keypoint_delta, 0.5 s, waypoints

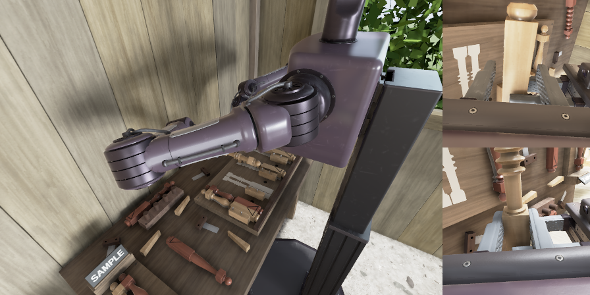R -18 551 737, -39 70 -59, -39 -71 -59, 29. L -48 552 748, 39 71 59, 40 -71 59, 50. Base. Camera 1546, -4 59 81, 100 6 0

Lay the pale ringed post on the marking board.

R501501498489481485513522518 L480471474500502498497501500 B500500500
